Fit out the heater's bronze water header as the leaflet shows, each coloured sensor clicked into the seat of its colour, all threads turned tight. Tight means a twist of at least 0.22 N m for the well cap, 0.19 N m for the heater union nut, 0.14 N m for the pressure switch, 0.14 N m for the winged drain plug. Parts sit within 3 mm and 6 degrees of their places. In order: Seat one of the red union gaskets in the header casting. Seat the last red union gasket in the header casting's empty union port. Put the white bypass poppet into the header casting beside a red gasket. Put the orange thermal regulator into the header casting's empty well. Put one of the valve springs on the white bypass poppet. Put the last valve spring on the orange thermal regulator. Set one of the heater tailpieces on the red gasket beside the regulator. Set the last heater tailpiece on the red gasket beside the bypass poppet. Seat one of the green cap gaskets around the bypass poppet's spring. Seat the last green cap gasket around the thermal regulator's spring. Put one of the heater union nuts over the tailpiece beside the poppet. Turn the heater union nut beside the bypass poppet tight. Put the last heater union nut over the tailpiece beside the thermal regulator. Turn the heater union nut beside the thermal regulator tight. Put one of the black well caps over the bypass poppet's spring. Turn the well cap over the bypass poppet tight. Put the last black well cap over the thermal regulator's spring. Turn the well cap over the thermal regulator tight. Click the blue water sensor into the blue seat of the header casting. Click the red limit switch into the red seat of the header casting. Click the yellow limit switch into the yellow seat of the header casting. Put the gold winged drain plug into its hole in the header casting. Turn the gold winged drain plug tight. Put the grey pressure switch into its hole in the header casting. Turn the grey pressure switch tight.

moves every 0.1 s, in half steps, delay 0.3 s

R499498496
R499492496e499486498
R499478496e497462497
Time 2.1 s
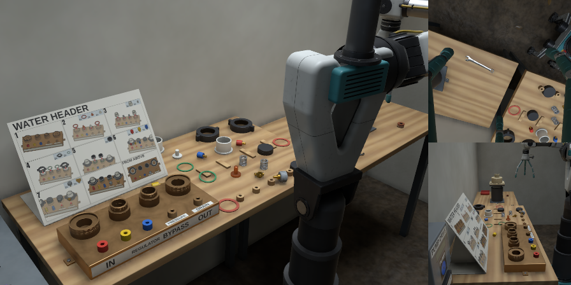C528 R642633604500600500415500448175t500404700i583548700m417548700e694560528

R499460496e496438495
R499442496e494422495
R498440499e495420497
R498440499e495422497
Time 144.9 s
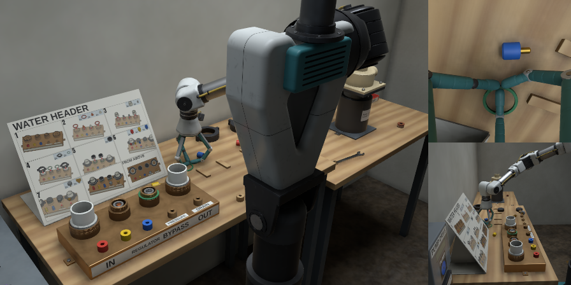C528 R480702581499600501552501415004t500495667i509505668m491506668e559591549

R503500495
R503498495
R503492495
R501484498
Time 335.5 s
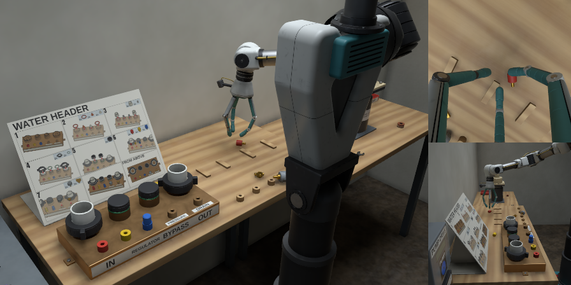C528 R521681612490599493583512554035t500476699i521512699m479512699e604593568

R506510515493578477500
R504504507498544486500
R502498499500518494500
hold
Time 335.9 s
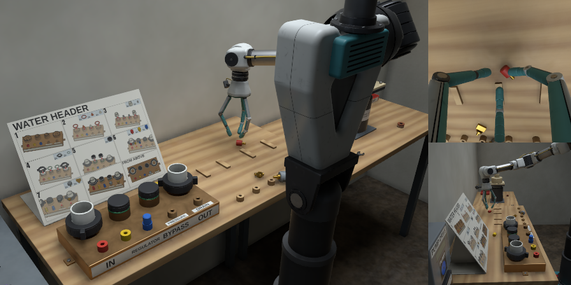C528 R524684616500599486600499494035t500476699i521512699m479512699e593594568

hold
hold
R499508496
R501520496
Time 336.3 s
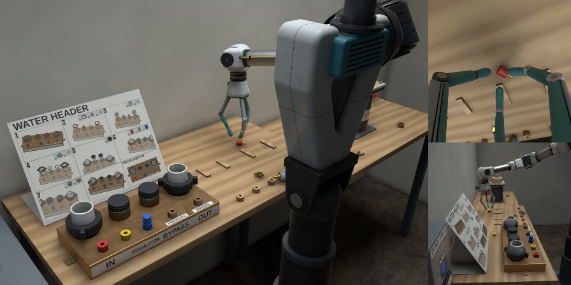C528 R524684616503599486598495481035t500476699i521512699m479512699e592594568

R501532496
R501538498501500502500
R501534498
R501528498
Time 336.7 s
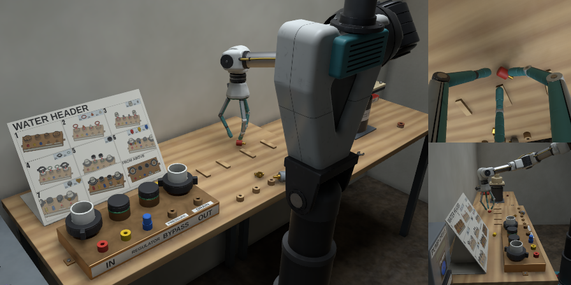C528 R524687616503599486598495481035t500476699i521512699m479512699e591595567

R501516496
R499506496
hold
hold
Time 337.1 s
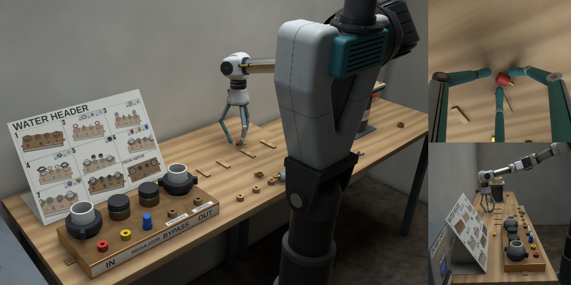C528 R524693616502599485598495481035t500476699i521512699m479512699e590597566

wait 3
R501496498
hold
hold
Rt500505500i496498500m504498500
Rt500511500i491495500m509495500
Rt500512500i491495500m509494500
Rt500505500i491495500m508495500
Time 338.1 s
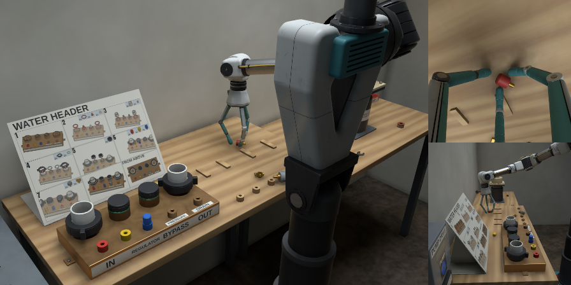C528 R524693616502599486598495481033t500477699i520511699m480512699e590598566

Ri499500500m502500500
Rt500504498i492497497m509497497
Rt500512495i483492493m518492492
Rt500518493i475487489m526487488
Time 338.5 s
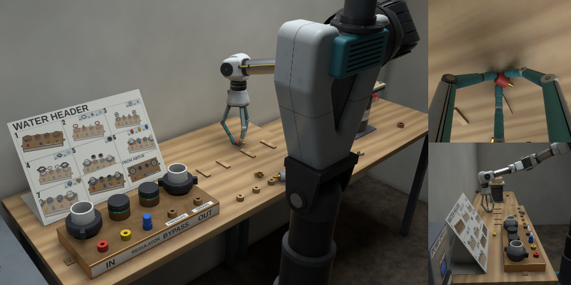C528 R524693616502599486598495481019t500487699i515507700m484507700e590598566

R501490496t500516494
R501476496
R501456498t500514495i475488490
R499432498
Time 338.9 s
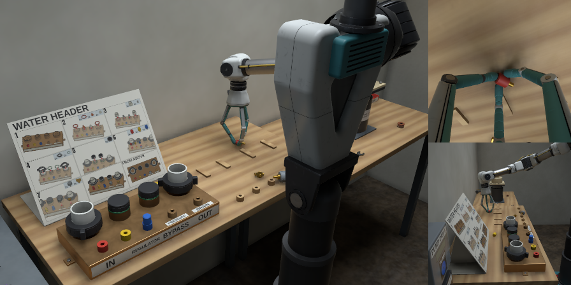C528 R524693616502599486598495481014t500491697i515506699m486506699e590598566

R501424498i475488489
R501428498
R501456496
R501496496
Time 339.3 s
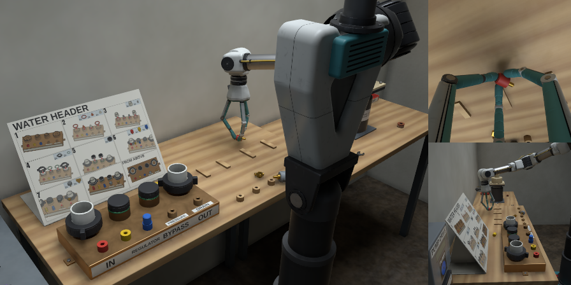C528 R524684616502599486598496481014t500491697i515506699m486506699e593595568

R499520496
R499522496i475489489m525489489
hold
hold
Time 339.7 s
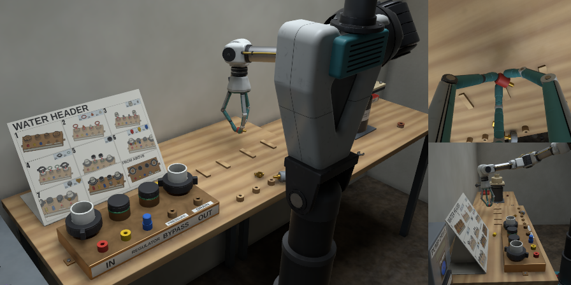C528 R524681616502599486598495481014t500491697i514506699m486506699e593594568

hold
hold
hold
Ri474490489 B495505500
B486514500
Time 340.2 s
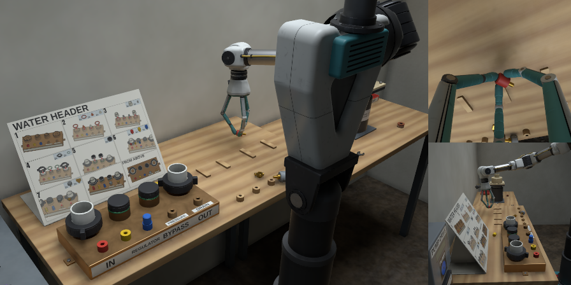C528 R524683616502599486598496481014t500491697i514506699m486507699e593594568

B477525500
B469534500
B462541500
B458544500
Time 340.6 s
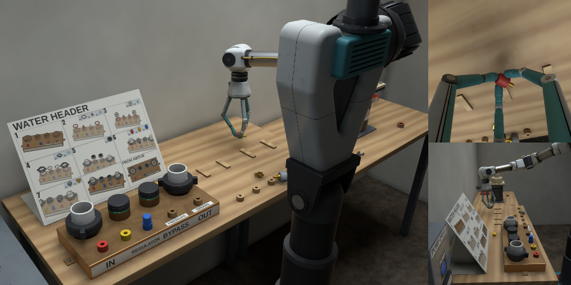C528 R525684610501599485598496481014t500491697i514507699m486507699e592594561

Rt500513495m526490489 B456545500
B457544500
B460541500
B466535500
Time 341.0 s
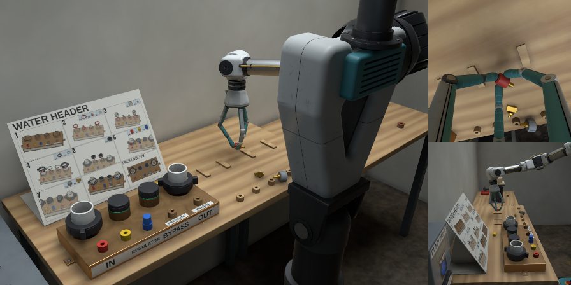C528 R521682584502599486598495481014t500491697i514507699m486507699e589594536

B473528500
B482519500
B492509500
hold
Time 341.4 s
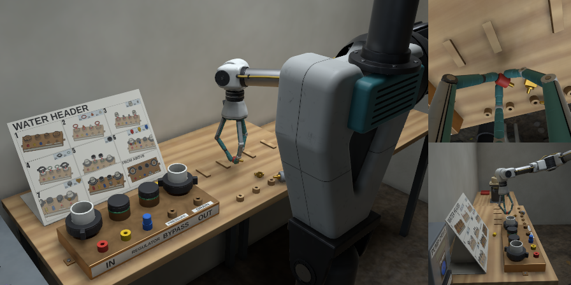C528 R519682562502599486598495481014t500491697i514507699m486507699e587595514

hold
Rt500512496i473490489m527490489
hold
hold
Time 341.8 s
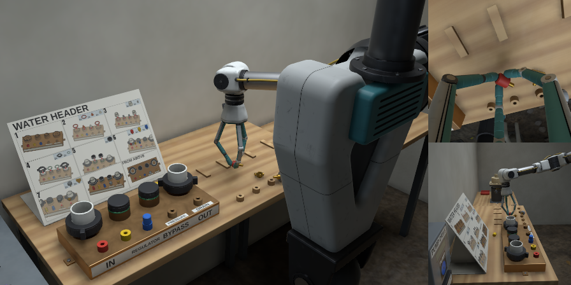C528 R519683560502599486598495481014t500491697i514507699m486507699e587595511

hold
hold
hold
hold
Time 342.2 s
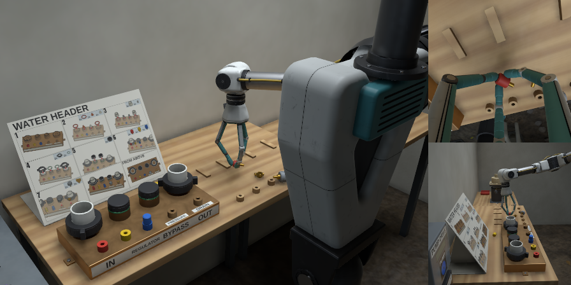C528 R519683560502599486598496481014t500491697i514507699m486507699e587595511

hold
R501476496
R498454492501496502500
R491434478504480507500
R482430459508458514500i473491489m527491489
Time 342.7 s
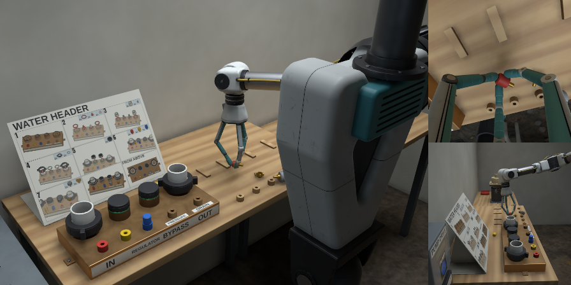C528 R519683560502599486598495481014t500491697i514507699m486507699e587594511

R474440441515430523500
R471454429519410528500
R469468422525398528500e573488493
R466476418529394527500
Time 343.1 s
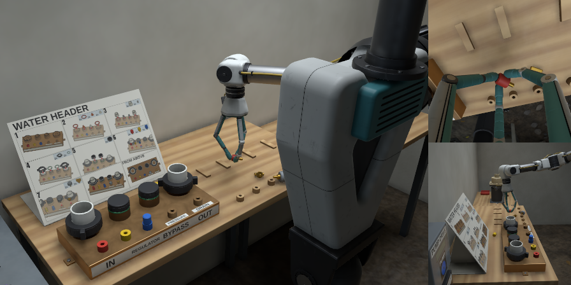C528 R517674556499599489600500494014t500491697i514507699m486507699e595592512

R465482414532392524500
R465486414535394521500
R465490414539394518500
R463494415542394515500
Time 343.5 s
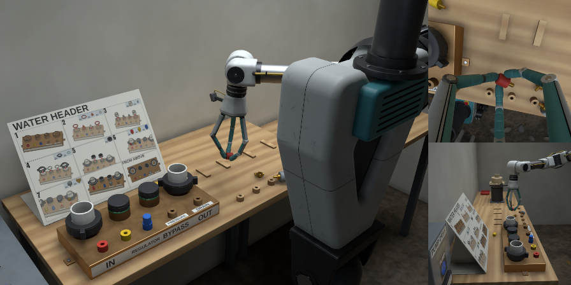C528 R511669545487599499586512549014t500491697i514507699m486507699e606590511

R463496415545396512500e533500491
R461496416548396509500e527500492
R461496416552398508500e521504492
R459496416556400505500e514510492
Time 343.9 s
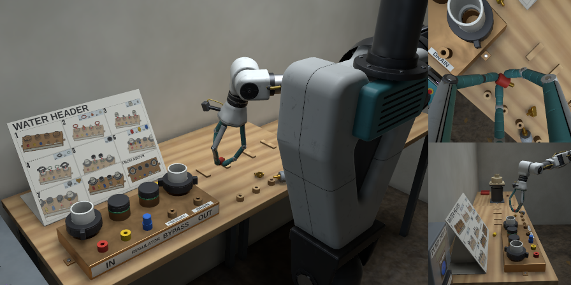C528 R504667533475596510542502591014t500491697i514507699m486507699e612591508

R457498417559402502500e504516491
R455498417564404498500e496520493
R453500418567406495500t500511496i472491488m527491489e488524493
R454500420569408493500e480524495
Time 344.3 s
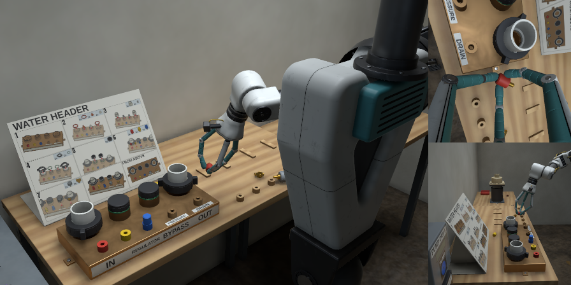C528 R498667522464592519494478597014t500491697i514507699m486507699e614592508

R452498422572410490500e472526496
R451498423573414487500e462526499
R449498425577416486500e454524499
R447500426580420483500
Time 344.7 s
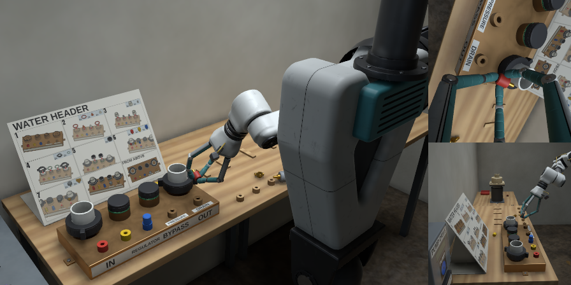C528 R489666508452583530443445561014t500491697i514508699m486507699e610597507

R446500428584422480500
R444500429585426477500t500510497m528492489
R442500429588430474500e410518499
R440500430590434472500e400514500
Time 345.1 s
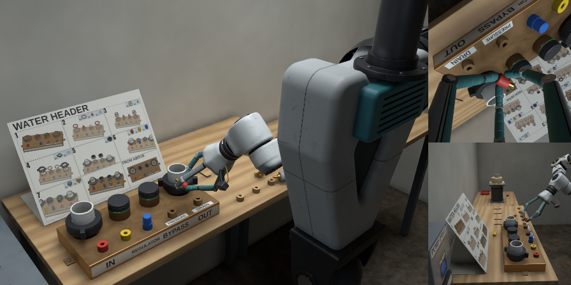C528 R481666499444573538423436509014t500491697i514508699m486507699e604600506

R439500432592436471500e391508496
R437500435593440469500e385506492
R438500437594444466500e379502485
R438500437598448463500e372500477
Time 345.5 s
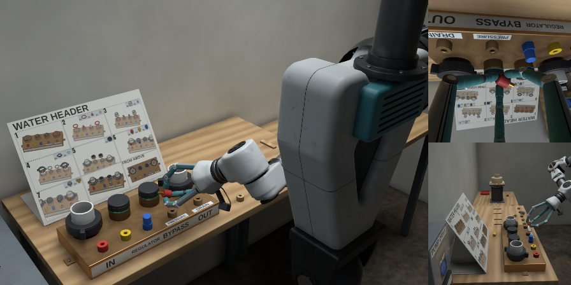C528 R470666487435559547426463444014t500492698i514508699m486508699e584605506

R436500437600454463500e370500467
R434500438599458461500e390520453
R434502438600462458500e414542440
R436504437602466458500e434556432
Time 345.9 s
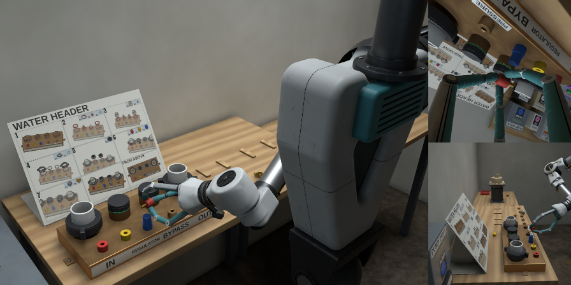C528 R459665477429545554446514417014t500492698i514508699m486508699e563605502

R436506437602470458500e442562423
R436508437604474455500e451562418
R436514437603480453500e455562411
R440518443600484456500t500509497i471492488e460558412
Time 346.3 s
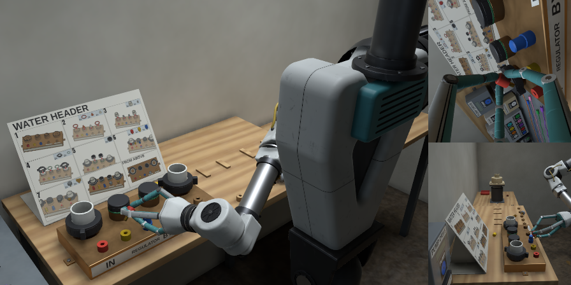C528 R448665468425529559473568432014t500492698i514508699m486508699e550613492

R453526453575490466500e476550424
R468532470550494477500e486536444
R485526484
R493514492
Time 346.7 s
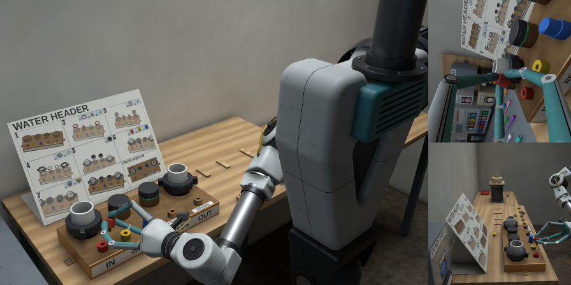C528 R439666460423515562497596473014t500492698i514508699m486508699e544621481

hold
hold
hold
hold
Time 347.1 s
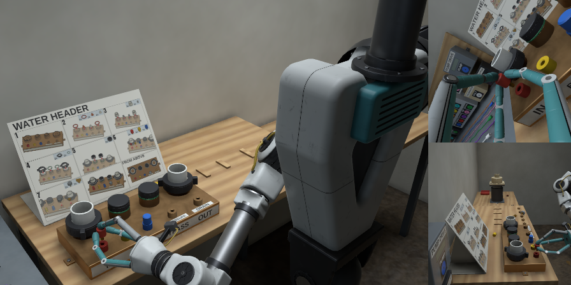C528 R435670457423509563507600494014t500492698i514508699m486508699e542625473

hold
R499500498
hold
hold
R499500496
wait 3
R499504498504500499500
R498508499
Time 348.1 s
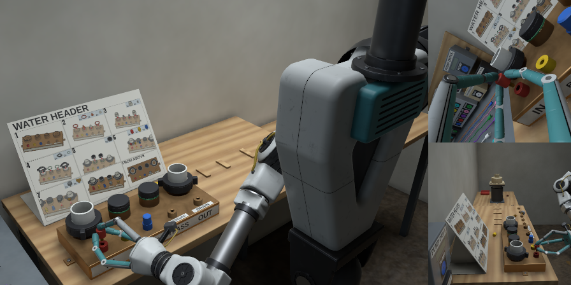C528 R435670457423509563507600494014t500492698i514508699m486508699e542626473

R498512499t500508498
R498512499502500499500
R499512498
R499510496
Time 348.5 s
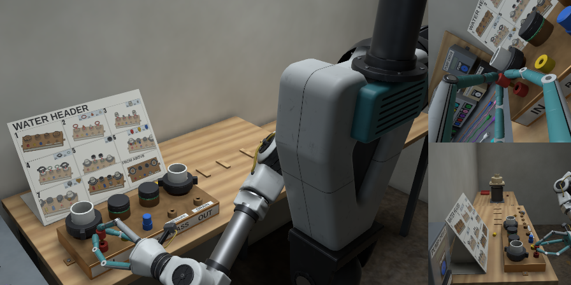C528 R435672457423509563507600495014t500492698i514508699m486508699e542626472

R501510496
R503512495
R503512497
R501510498
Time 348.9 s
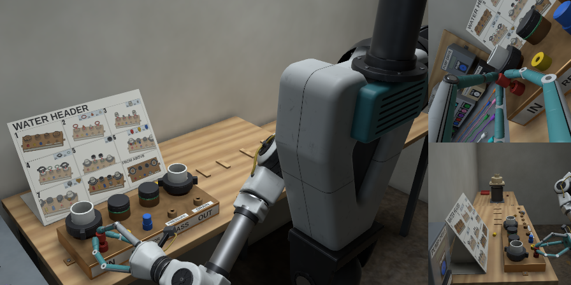C528 R435674457423508563507600496014t500491698i514508699m486508699e542627471

R499506498
hold
hold
hold
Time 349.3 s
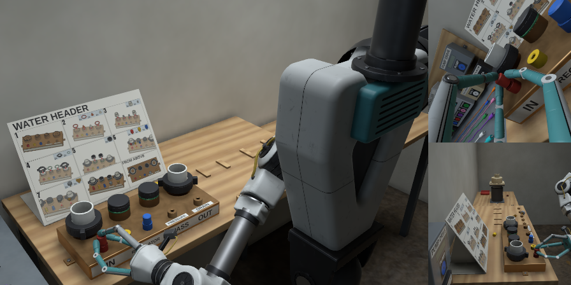C528 R435676456423508563507600496014t500491698i514508699m486508699e542627470

R501504498t500512495i463487483m536488484
R501508498t500525488i450479470m550479472
R501514498t500529486i445476466m554477467
R499522498t500529486i445476465m554477466
R501530496
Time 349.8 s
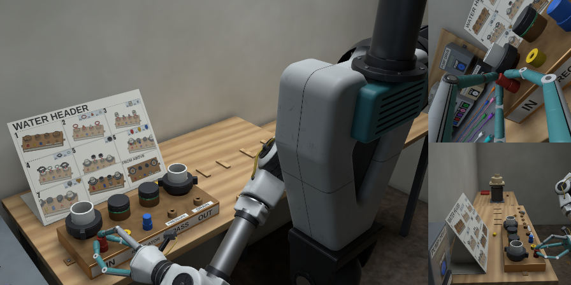C528 R435676457423508563507600496013t500492698i514508699m486507699e542628470

R501536498
R501538498499498496500m554480468
R501540498t500539480i452478471m549477470
hold
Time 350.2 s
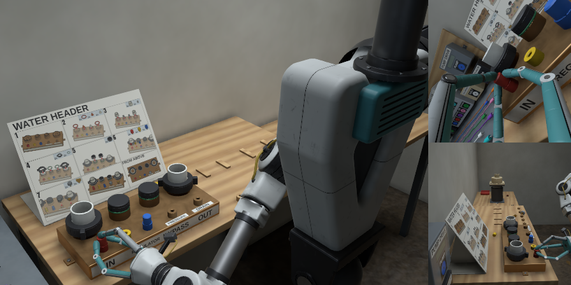C528 R435678457423507563506600497014t500488698i514503698m486503698e542628468

R501530498
R501512498
R501496498
R501484496
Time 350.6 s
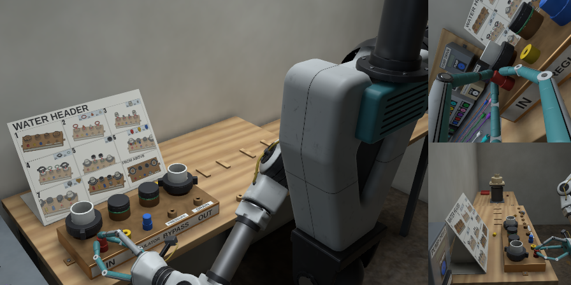C528 R435679457423506563505600497018t500482699i514496697m486496697e542629467

R501478496e499488519
R501482496t500540482i451479471m549479470
Rt500536484i451475469m550475468
hold
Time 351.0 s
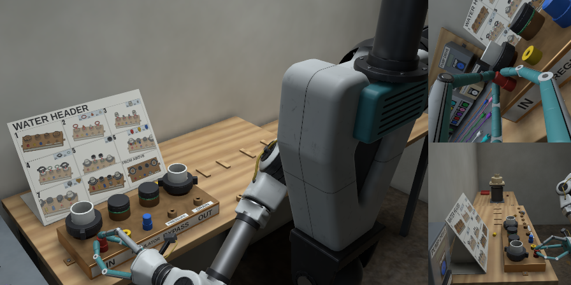C528 R435677457423508563507600496013t500489697i514502698m486502698e542628469

Ri450473468m550473467
hold
hold
R501496496t500517493i473485487m528485487
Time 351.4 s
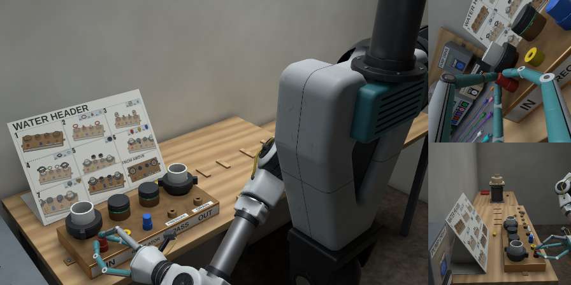C528 R435677457423509563508600496012t500491696i514504698m486504698e542627470

R501498496t500499500i500499500m500499500
Ri501500500m499500500
R501496496t500498500
R503488495t500498500i500500499m499500500
R505474494499500498500t500497500i501500500m499501500
R510454491493500492500t500489501i506504500m493506500
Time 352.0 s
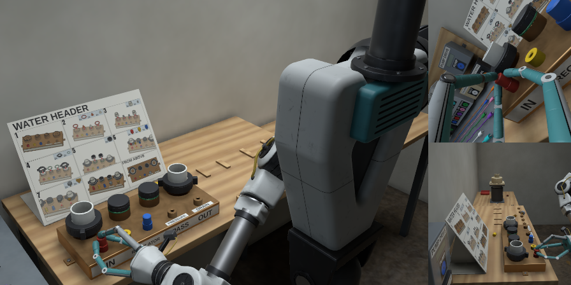C528 R435676456423509563508600496017t500490697i516506699m484505699e542627470

R513434488486502481500t500485502i510508500m491508500
R518416484477502469500t500487502i508507500e512466555
R520406482467502459500i503504500m496504500e508460556
R519404480464500454500t500497501e502458551
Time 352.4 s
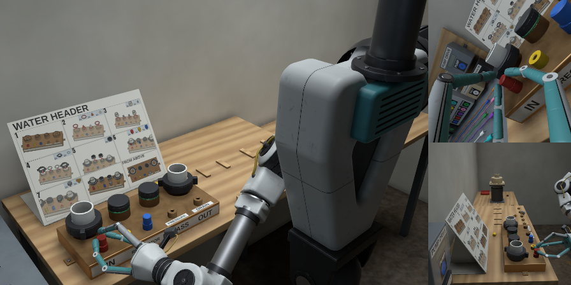C528 R436672456423512562510599494029t500481697i520509699m480509699e543625474

R517410480464500456500e497462538
R514436483474498468500
hold
hold
